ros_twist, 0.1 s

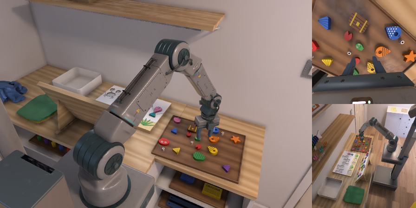R 584 -197 69, 0 -1 -100, 67 -74 0, 51. Base. Camera -261 -325 861, 73 34 -59, 44 -90 2

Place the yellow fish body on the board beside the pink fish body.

twist: {linear: {x: -0.067, y: -0.152, z: -0.029}, angular: {x: 0.02, y: -0.04, z: 0.40}}
gripper: {position: 0.051}
cmd_vel: {linear: {x: 0.000, y: 0.000}, angular: {z: 0.00}}
